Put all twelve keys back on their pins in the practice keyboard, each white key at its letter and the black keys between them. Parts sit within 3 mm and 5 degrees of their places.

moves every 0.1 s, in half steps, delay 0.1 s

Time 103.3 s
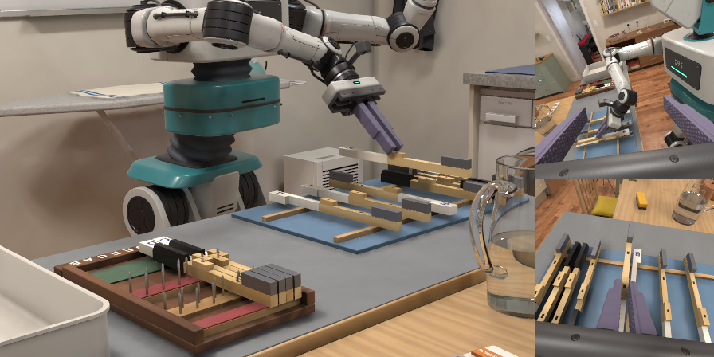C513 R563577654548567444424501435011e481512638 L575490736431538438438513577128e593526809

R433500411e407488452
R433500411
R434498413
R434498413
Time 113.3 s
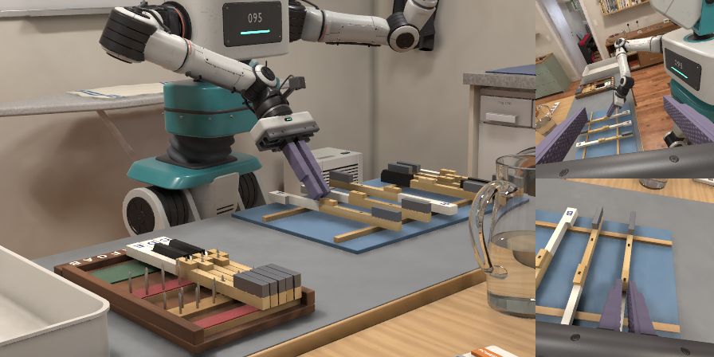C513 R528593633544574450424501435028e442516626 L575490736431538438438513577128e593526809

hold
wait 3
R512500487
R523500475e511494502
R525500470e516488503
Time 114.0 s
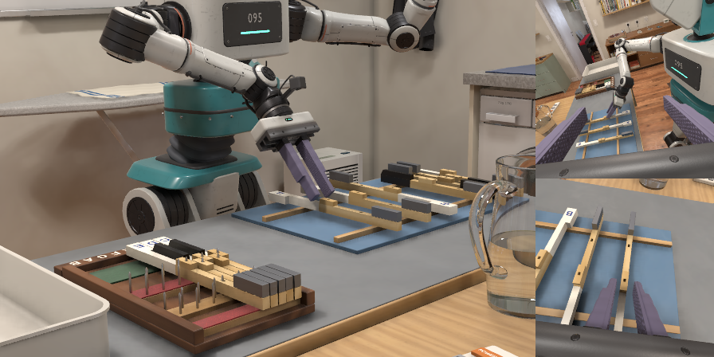C513 R530593631544574449424501435028e443515626 L575490736432538438438513577128e593526809

R522500473e511494500 Le501502496
R516498484498500501500
hold
hold
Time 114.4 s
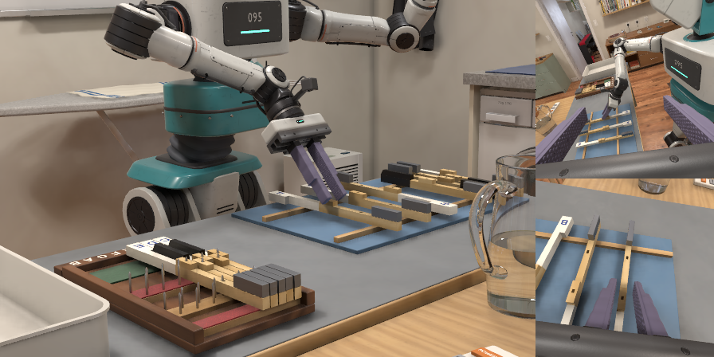C513 R534593627543574449424500435028e445514626 L575490736432538438438513577128e593526809

hold
R500500500500500500472
hold
hold
hold
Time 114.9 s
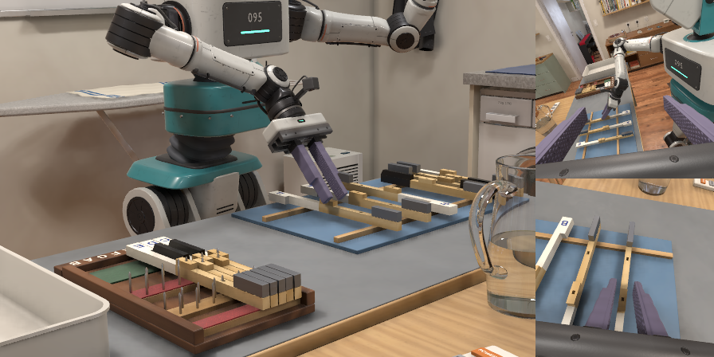C513 R534593627543574449424500435014e445514626 L575490736431538438438513577128e593526809

hold
hold
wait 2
R500488500
R499474498
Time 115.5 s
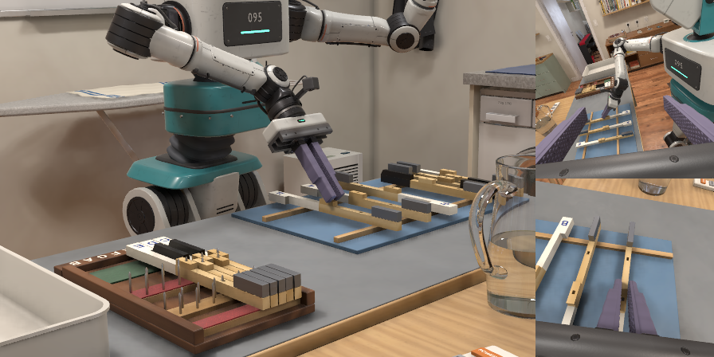C513 R534592627543574449424500435011e445514626 L575490736431538438438513577128e593526809

R499452498
R494438494
R481438471
R466452444e429480504
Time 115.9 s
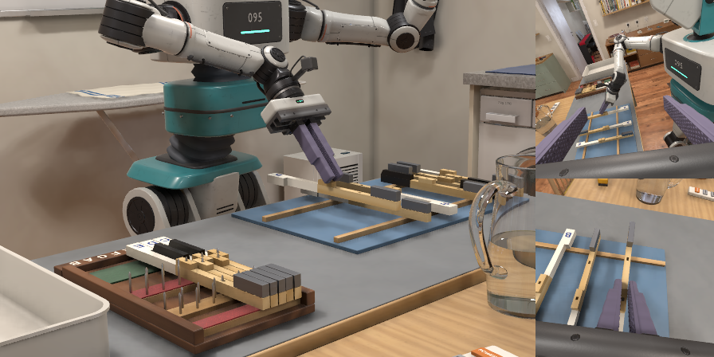C513 R532581624543574449424500435011e438509626 L575490736431538438438513577128e593526809

R455470425e413492507
R449486414e413504511
R445496409
R445498409
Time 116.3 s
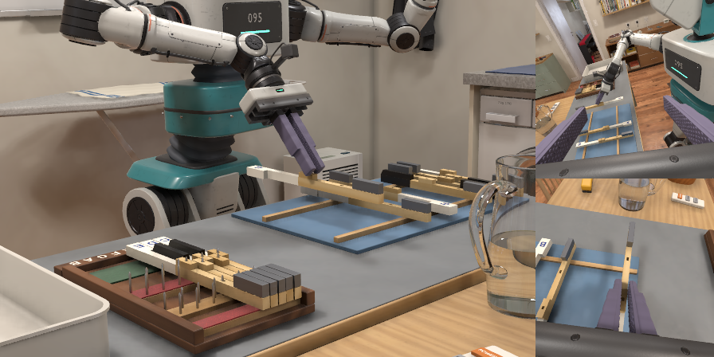C513 R521576606543574449424500435011e419509629 L575490736431538438438513577128e593527809

R445500409
R445500409
R445500409
R445498409
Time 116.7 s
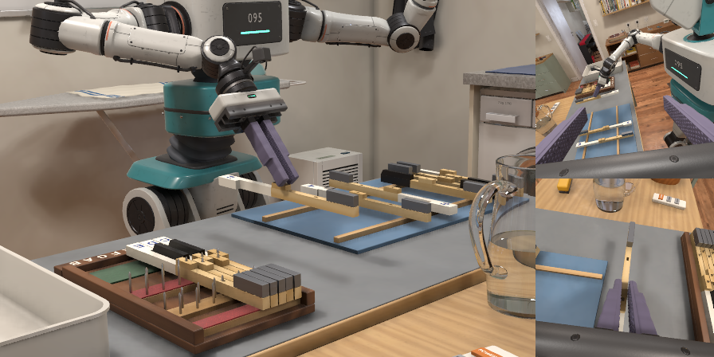C513 R508577586543575449424500435011e406513634 L575490736431538438438513577128e593527809

R445498409
R444500412
R446500411
R445498409
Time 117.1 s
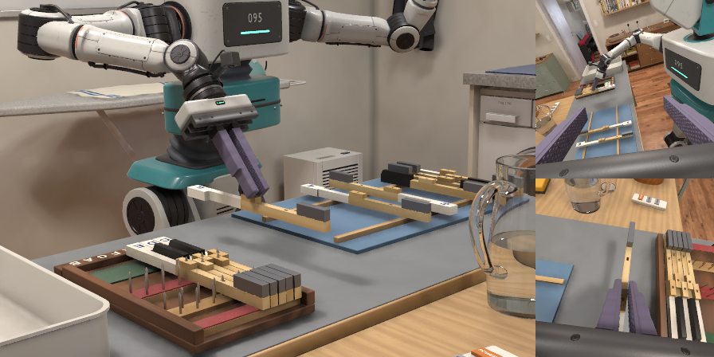C513 R495577567543574449424500435011e401515636 L575490736432538438438513577128e593527809

R445498409e503496501
R445500409e511494496
R446500411e518492492
R446502411
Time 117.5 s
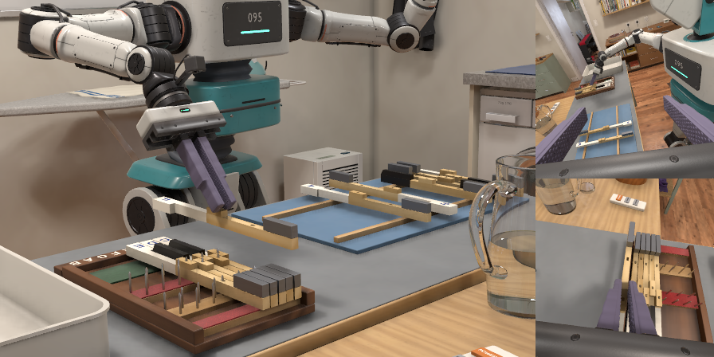C513 R483577547544575450424500435011e403514635 L575490736432538438438513577128e593527809

R450508418
R456514429
R470516451
R483516474
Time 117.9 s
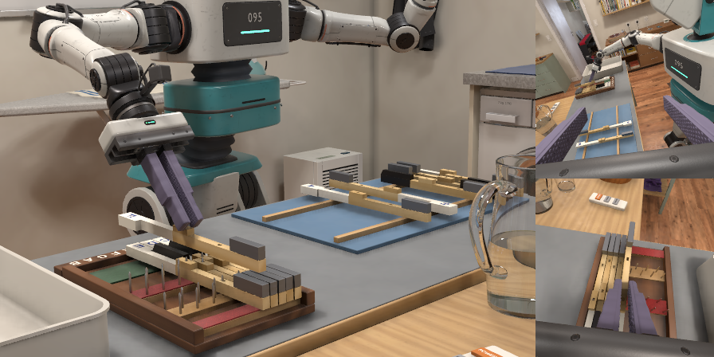C513 R474579532544574449424500435011e410514632 L575490736432538438438513577128e593526809

R492510490
hold
R500500500
hold
hold
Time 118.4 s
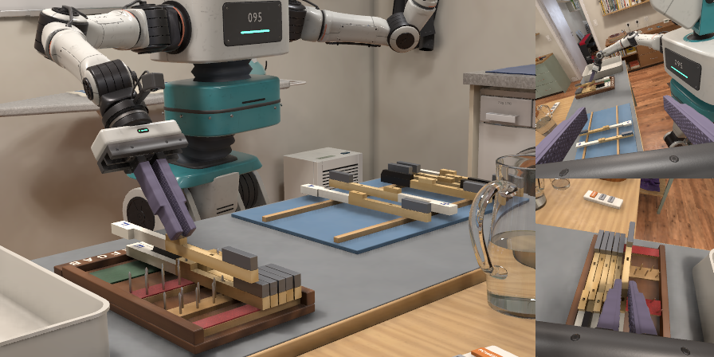C513 R473581531543574449424500435011e411515631 L575490736432538438438513577128e593526809

R501508502
R501516502500498500500
R501522502
R500522500
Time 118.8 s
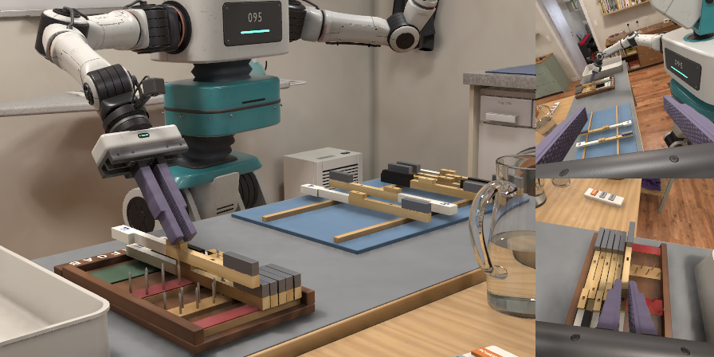C513 R473584531544574449424500435011e412516631 L575490736431538438438513577128e593526809

R500524500500498500500
R499526498
R499522498
R498516501500502500500
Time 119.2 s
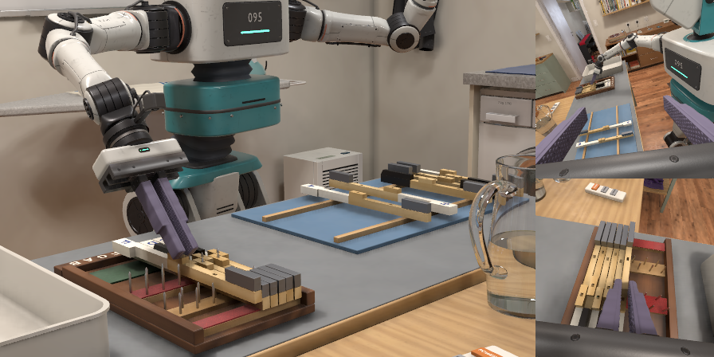C513 R473589531544574450425500434011e413518630 L575490736431538438438513577128e593526809

R498508501
hold
hold
hold
R499500498500500500510
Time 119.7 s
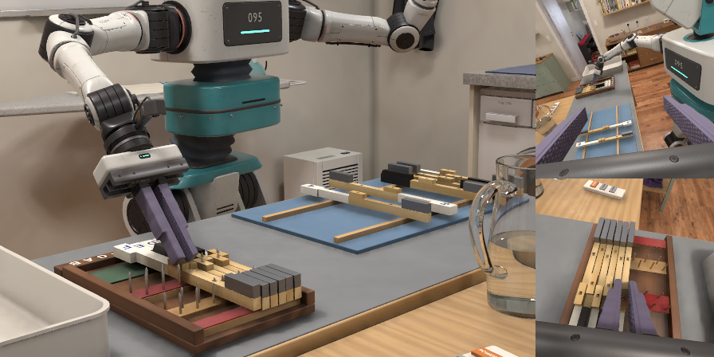C513 R473590531544574450424500435011e413518630 L575490736431538438438513577128e593526809

R499500498500500500504
hold
hold
hold
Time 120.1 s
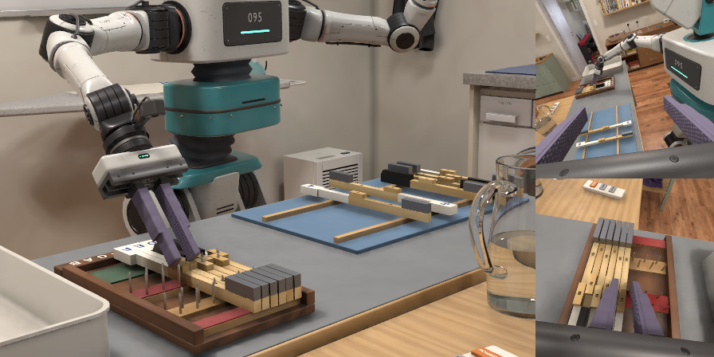C513 R473590531544574450424500435015e413518630 L575490736431538438438513577128e593526809

hold
hold
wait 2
R500486500
R503472503500498500500
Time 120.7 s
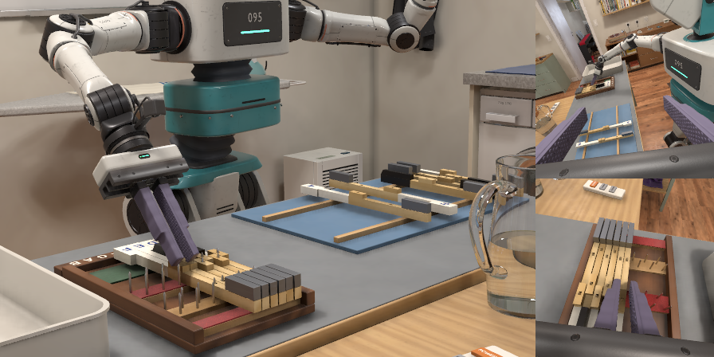C513 R473589531544574450424500434015e413518630 L575490736431538438438513577128e593526809

R514458523501486502500
R530452544503472503500
R545460569503464503500
R558478588504458505500
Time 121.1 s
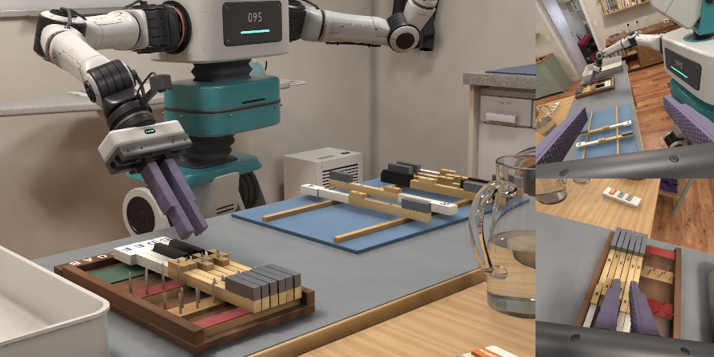C513 R479580540551576459437500422015e409515632 L575490736431538438438513577128e593526809

R563492596506454504500
R565498600506450504500e504492501
R565502600505448507500
R563500601503446508500
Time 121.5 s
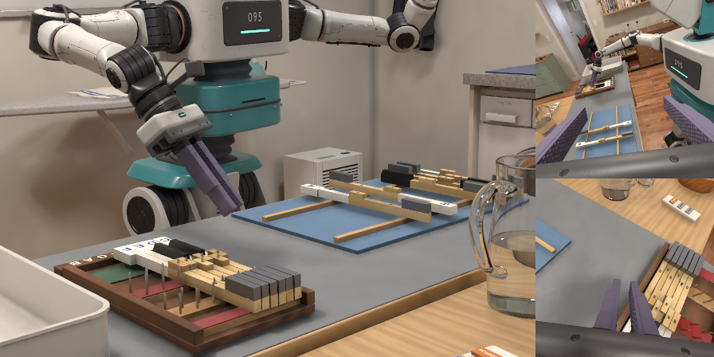C513 R493579561558579482469500405015e409514632 L575490736431538438438513577128e593526809

R561502602503444508500
R558502600503442508500
R558502600503440508500
R558502598501438508500e556488485 Le501500502
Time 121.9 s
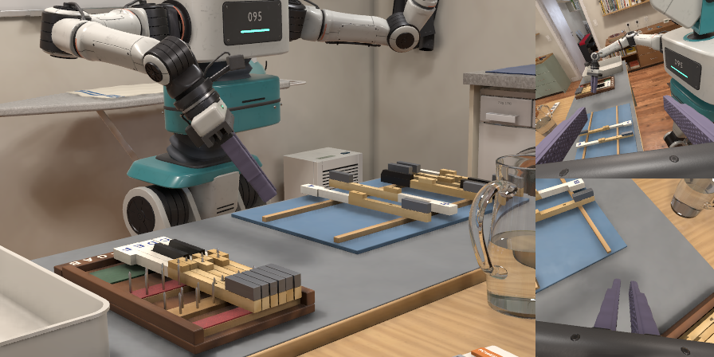C513 R507579583555583508513501401015e416514630 L575490736431538438438513577128e593526809

R555502597499438509500
R553500596496438508500
R553502596496436508500
R553502596496436508500
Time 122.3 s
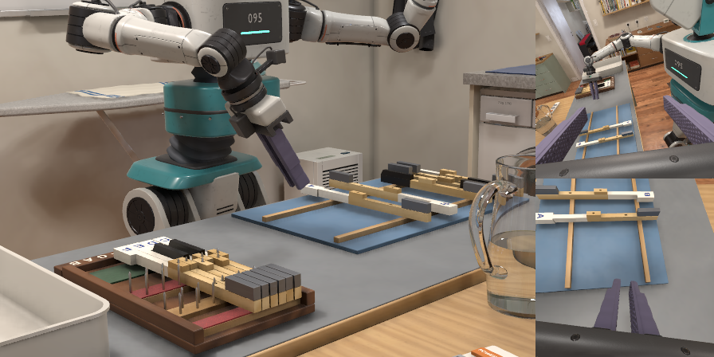C513 R519580604540587530558501418015e430512627 L575490736432538438438513577128e593526809

R554500593496438506500
R551502592494438506500e584488504
R551502592493440505500
R553500592492440503500
